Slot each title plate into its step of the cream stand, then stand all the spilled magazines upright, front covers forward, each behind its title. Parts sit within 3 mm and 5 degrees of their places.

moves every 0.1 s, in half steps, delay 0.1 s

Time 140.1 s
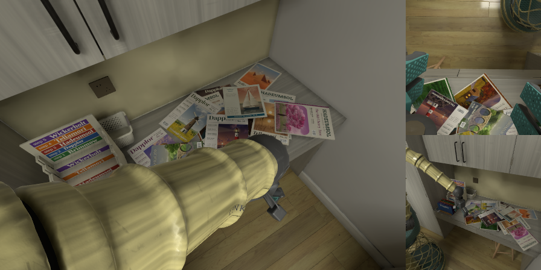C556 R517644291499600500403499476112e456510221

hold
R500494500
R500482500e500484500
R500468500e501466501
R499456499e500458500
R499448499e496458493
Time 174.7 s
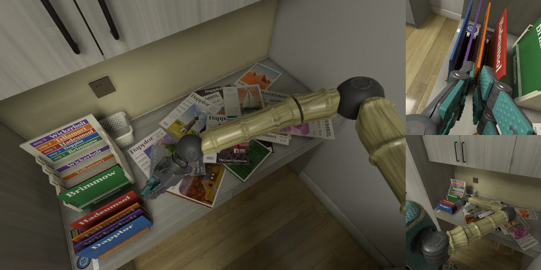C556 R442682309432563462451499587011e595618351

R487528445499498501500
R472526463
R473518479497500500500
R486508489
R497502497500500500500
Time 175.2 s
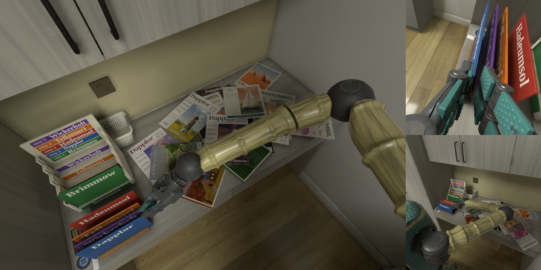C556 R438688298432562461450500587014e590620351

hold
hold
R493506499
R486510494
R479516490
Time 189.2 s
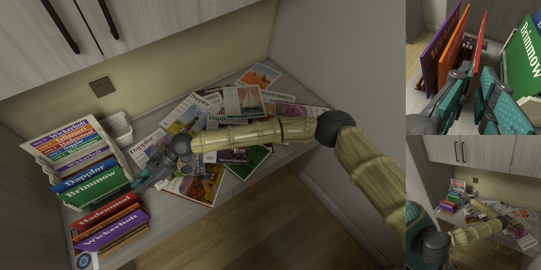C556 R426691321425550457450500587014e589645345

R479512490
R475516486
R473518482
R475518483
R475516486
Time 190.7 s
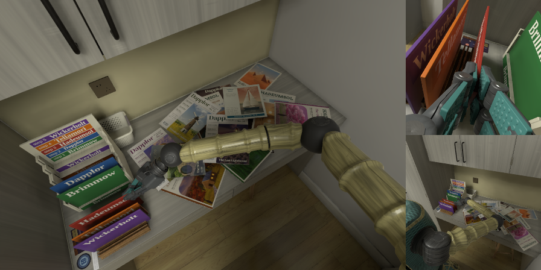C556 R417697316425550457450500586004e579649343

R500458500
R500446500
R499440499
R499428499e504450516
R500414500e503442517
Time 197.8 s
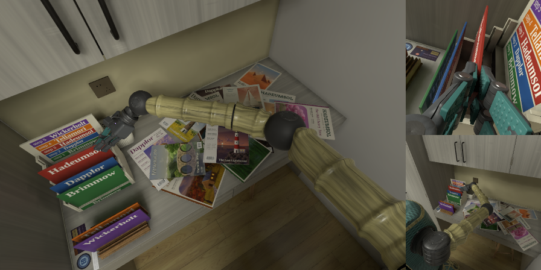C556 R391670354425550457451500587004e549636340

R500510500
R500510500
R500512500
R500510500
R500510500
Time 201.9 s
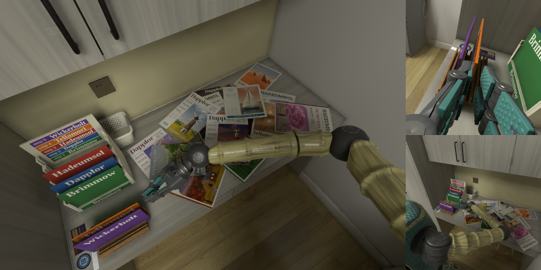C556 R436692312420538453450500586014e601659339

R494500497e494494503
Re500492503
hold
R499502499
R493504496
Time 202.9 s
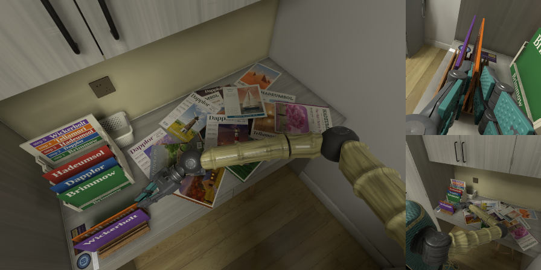C556 R430695309420538453450500586014e595659339

R473510484
R479510487
R487506493
hold
hold
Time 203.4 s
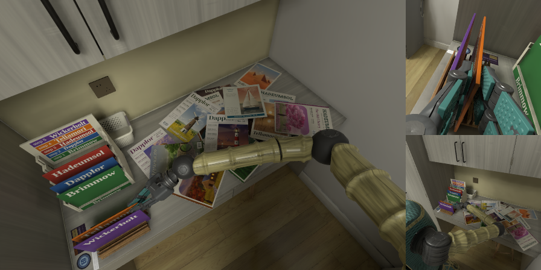C556 R424698305420538453450500586014e589661338

R501500499500500500486
hold
hold
hold
R500496500
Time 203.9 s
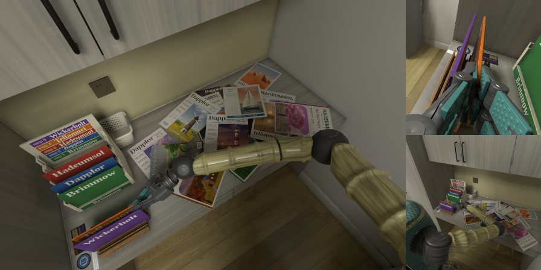C556 R424698305420538453450500586004e589661338

R500480500
R500460500
R500448500
R499442499
R499430499
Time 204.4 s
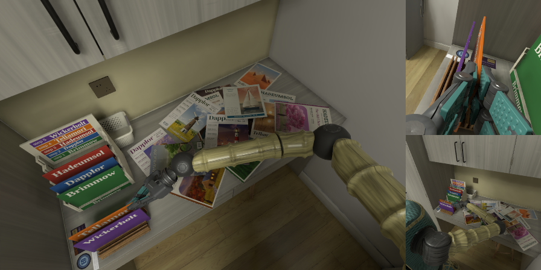C556 R424691305420538454450500587004e589655341

R499420501
R500408500
R500400500499500501500
R497398503e499432521
R493400510e494438517
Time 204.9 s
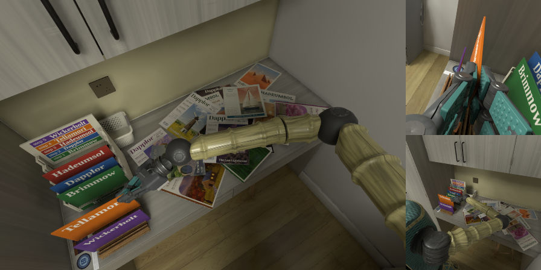C556 R424668305420538454450500587004e589641346

R482412524
R469428542500500503500
R458450559499500504500
R452464571
R449474574
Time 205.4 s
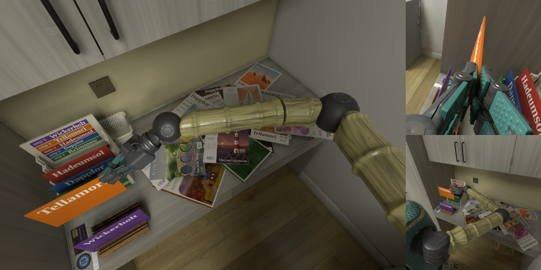C556 R418646314420537453449500586004e583630349

R448476575499500501500
R449478574
R449478574500500503500
R449476574
R449476574499502504500
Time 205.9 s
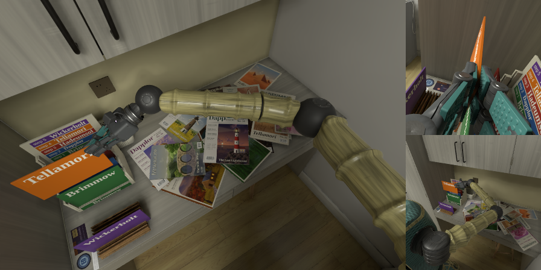C556 R404639335420536451448500585004e568632346

R453480569
R458488565
R463496559
R469502551
R475504540
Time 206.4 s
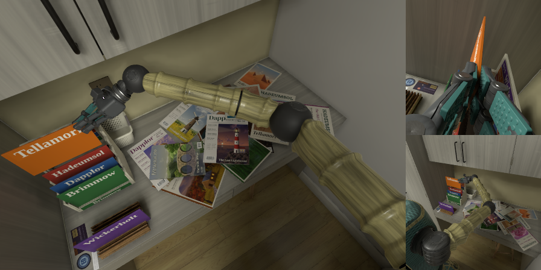C556 R391635354420534451448500586004e550629342

R482504530
R490502516
hold
hold
hold
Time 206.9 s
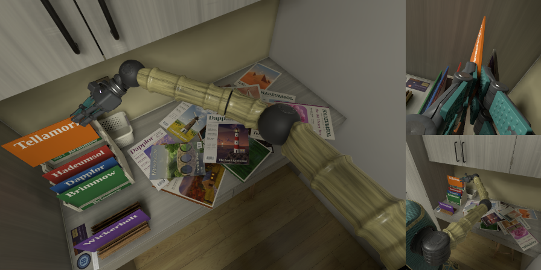C556 R387637361419534452449500586004e543628339

R503514503499498504500
R506532506499498507500
R507544504496498507500
R506546503497498506500
R504540501499500504500
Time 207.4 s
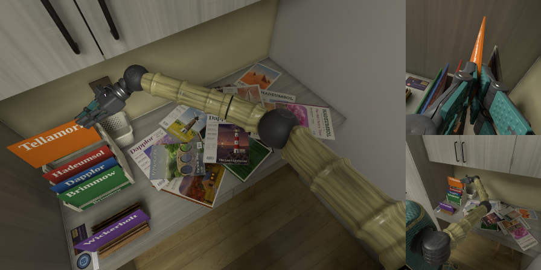C556 R388642362419531451448499585004e543633338

R501528501
R501514504
R501504507
R503500508
R503500508500500500500
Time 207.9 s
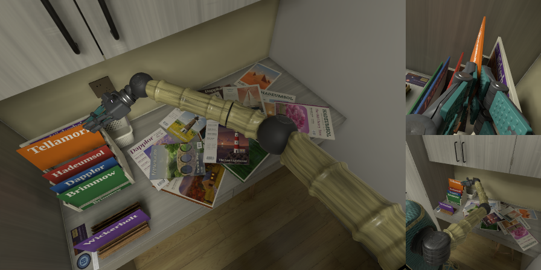C556 R389649363418530450448499585004e543638337

R501500504503500497500
R497500500506500497500
R494498497507500496500
R493498499504500496500
R493500499504500496500
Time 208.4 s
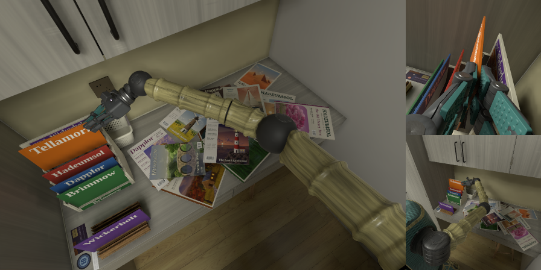C556 R389650363420533451447500585004e542635337

R494500497506502497500
hold
R499498501501504501500
R499500501501506501500
hold
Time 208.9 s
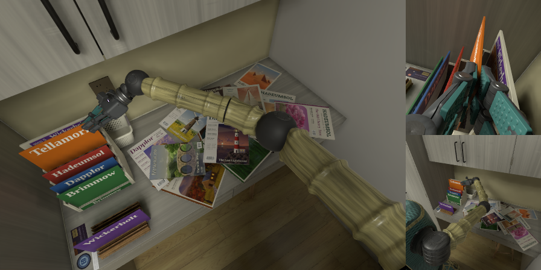C556 R388650363420537452449500586004e542633338

R500500503503502503500
R499500501501502501500
hold
hold
hold
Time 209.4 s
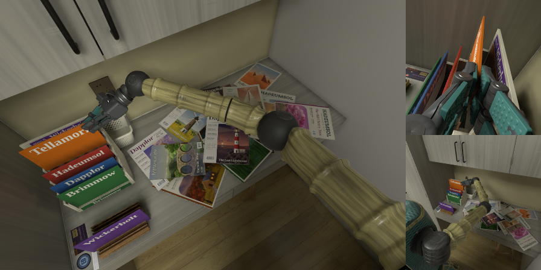C556 R388650363419537454451500587004e543634338

R499504501
R499508501
R499512501
R499512501
R500512500
R500512500
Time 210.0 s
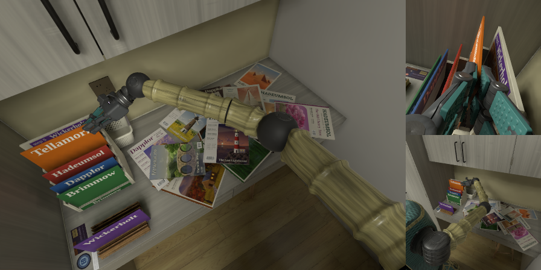C556 R388652363419537454451500587004e543635338

R500512503
R499512501
R499514501
R499514501
R499512501
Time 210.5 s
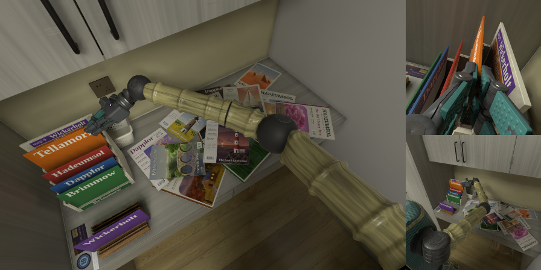C556 R388655363419537454451500587004e542637337

R499512501
R499512501
R499512501
R499512501
R500512500
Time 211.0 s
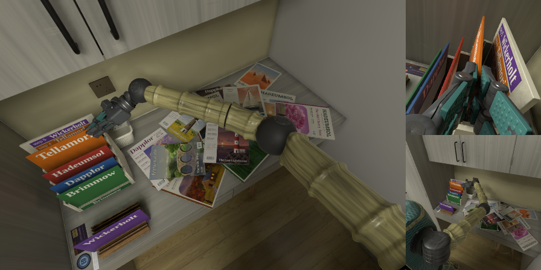C556 R387658363419537454451500587004e542638336

R499512499501498501500
R499512499
R496512499
R497512497
R499512499
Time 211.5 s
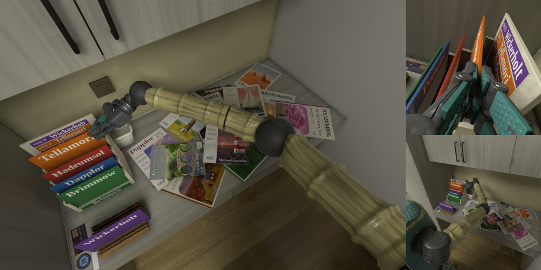C556 R387661363420537454450500587004e541639336

R499514499
R497512500
R499510499
R499512499
R497512500499498501500
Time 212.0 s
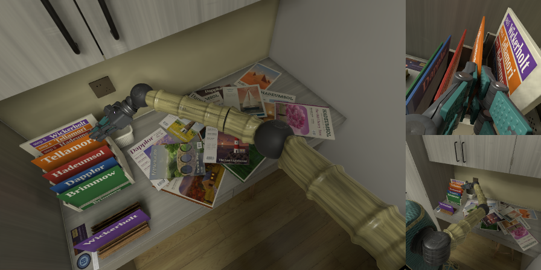C556 R387664362420538454450500587004e541641335

R497510500
R497510497
R497512497
R497510497
R497510497
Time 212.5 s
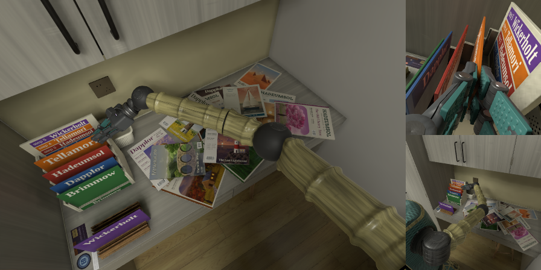C556 R387668363420538453450500586004e540642334

R497512497
R499500499
hold
hold
hold
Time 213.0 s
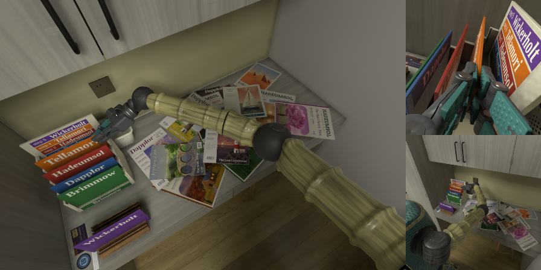C556 R387668363420537453450500586004e540642334

hold
hold
R496500499500500500510
R496500499500500500505
hold
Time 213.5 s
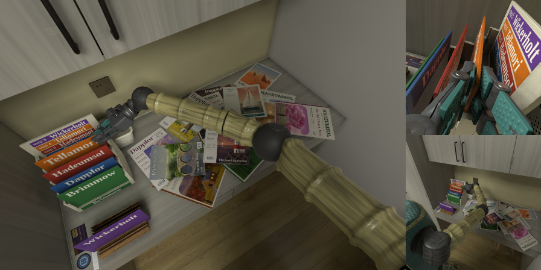C556 R387668362420538453450500586015e540642334

hold
hold
R501498499
hold
hold
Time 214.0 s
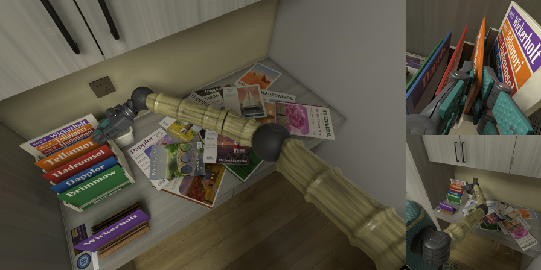C556 R387668362420537453450500586011e540642334

hold
R517492508
R537484520
R552476530
R559474528
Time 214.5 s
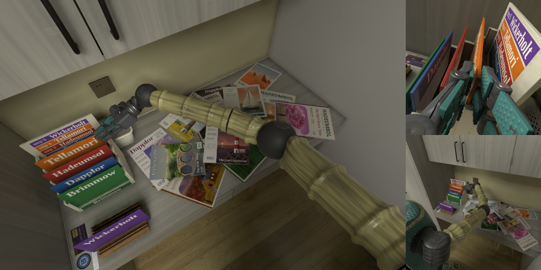C556 R392666365420537454450500587011e543642336

R566486507
R569502479
R569520451
R565534429499500501500
R561540419
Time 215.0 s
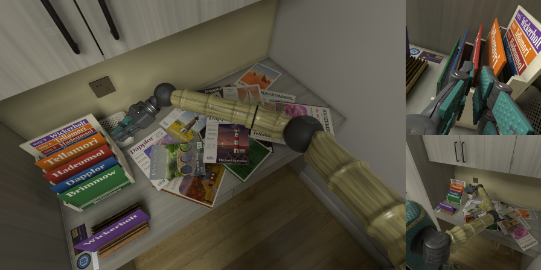C556 R410666361420537454450500587011e565645342

R561542417
R562540418499498501500
R562540418
R564540417499498501500
R562540418
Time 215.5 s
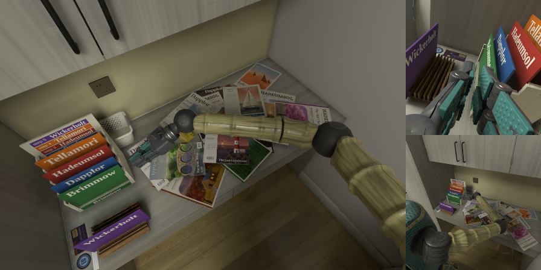C556 R427677338419537454451500587011e590654341

R562540418499500501500
R559542418e568518486
R550540419499498501500e554516486
R534538424499498501503e535516487
R503532435499498501503e506516492
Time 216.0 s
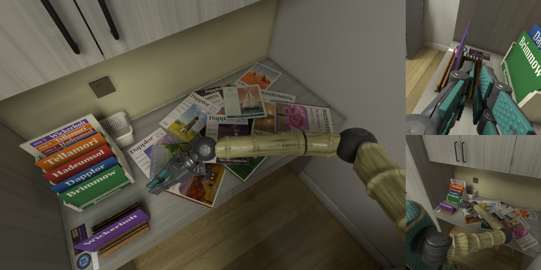C556 R443688316418535454451500587011e609660338

R477526449499498501503
R467516465
R472510480
R483504492
hold
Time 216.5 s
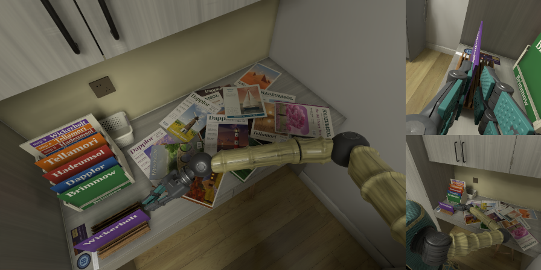C556 R438693306419534453450500587014e605663337

hold
hold
R493504496
R484510493
R477512489
R475512486
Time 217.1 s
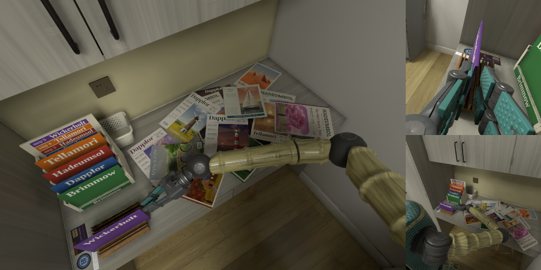C556 R436695305419534453450500587014e603664336

R472514483
R470514482
R470512484501500499500
R476508487
R486504492
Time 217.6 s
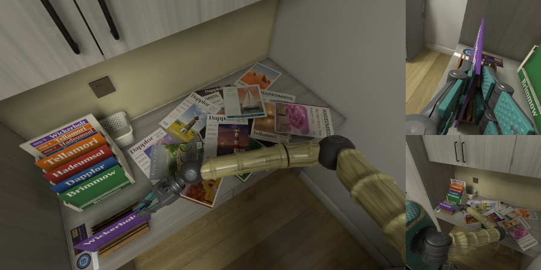C556 R428698301419535453450500586014e594666336

hold
hold
R501500499500500500486
hold
hold
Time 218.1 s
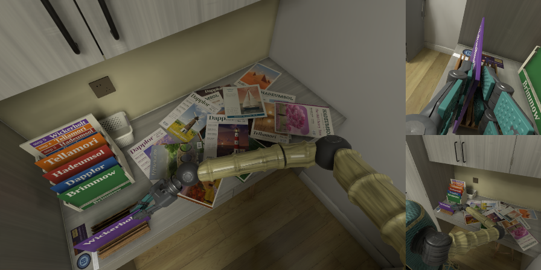C556 R427699300419535453450500587012e593666336

hold
R500496500
R500478500
R500458500
R500444500
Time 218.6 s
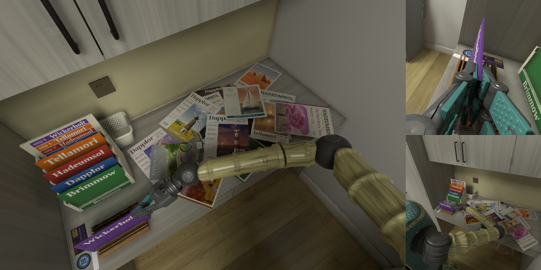C556 R427697300419535453450500587004e593664337

R500436500
R499424499
R499410499
R499398499
R499394499
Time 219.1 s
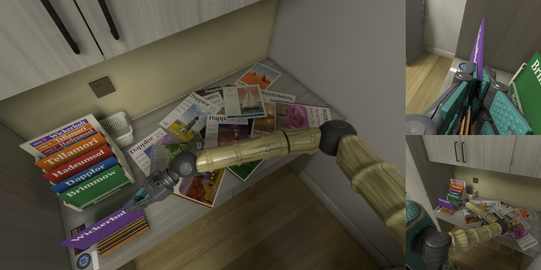C556 R427678300419535453450500587004e592651343

R499392499
R496392504
R487398518
R475410537
R463436557499500504500
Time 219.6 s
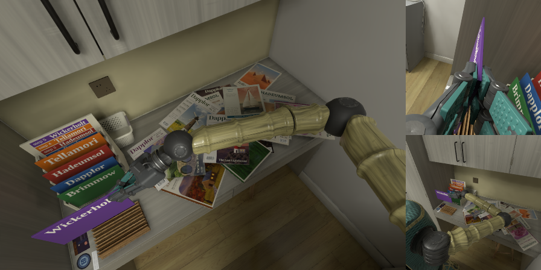C556 R426649301419535453450500586004e591633348

R452456571499500504500
R449470579
R448474581499500501500
R446478582
R445478581499502504500
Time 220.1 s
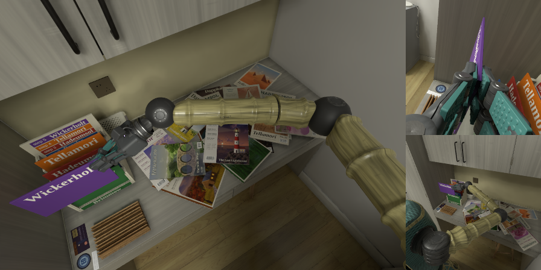C556 R413636321419534451449500586004e579633348

R448478581
R448478581
R448476581
R446478579500500503500
R449480576
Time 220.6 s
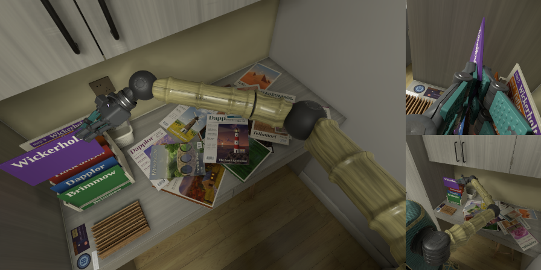C556 R399630343419532451448500586004e561632345

R452486574
R459494564
R466502554
R473504544
R480506534
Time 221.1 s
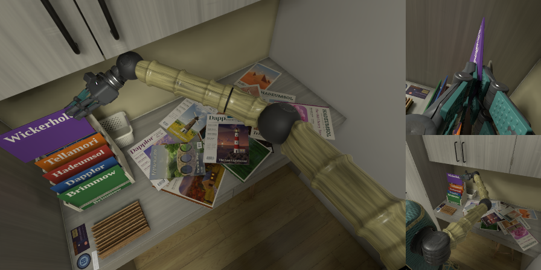C556 R387628362419531450448500585004e541626339

R489504520
hold
hold
hold
R501514501497500503500
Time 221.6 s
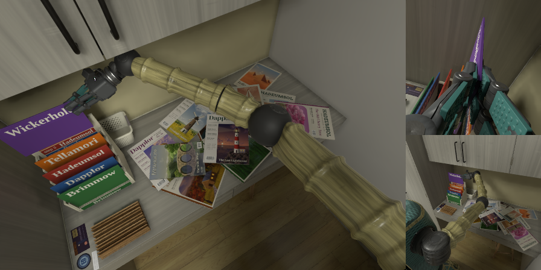C556 R384628367419532451449500586004e535624337

R504532504496498507500
R506544506497498508500
R506546503497498506500
R503538500499500504500
R501528501
